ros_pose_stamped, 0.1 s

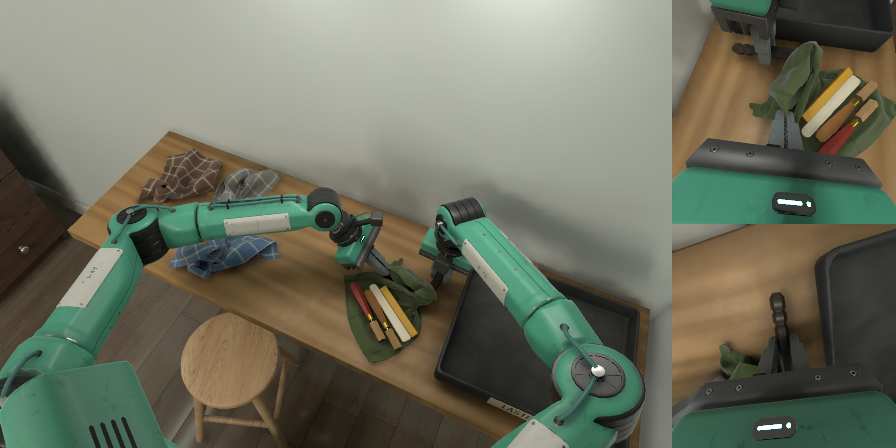R 708 -170 29, 0 0 -100, -6 -100 0, 18. L 661 -52 37, 7 -67 -74, -100 -2 -8, 2. Base. Camera 133 -191 927, 53 26 -80, 44 -90 0
right_pose: {position: {x: 0.7083, y: -0.1698, z: 0.0294}, orientation: {x: -1.000, y: 0.029, z: -0.002, w: 0.001}}
right_gripper: {position: 0.0179}
left_pose: {position: {x: 0.6613, y: -0.0515, z: 0.0373}, orientation: {x: 0.654, y: -0.663, z: 0.285, w: 0.226}}
left_gripper: {position: 0.0021}
base: {forward: 0.0000, left: 0.0000, turn_left: 0.000}

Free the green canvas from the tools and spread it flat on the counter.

right_pose: {position: {x: 0.7081, y: -0.1746, z: 0.0281}, orientation: {x: -1.000, y: 0.017, z: -0.003, w: -0.004}}
right_gripper: {position: 0.0002}
left_pose: {position: {x: 0.6629, y: -0.0436, z: 0.0383}, orientation: {x: 0.656, y: -0.661, z: 0.284, w: 0.225}}
left_gripper: {position: 0.0000}
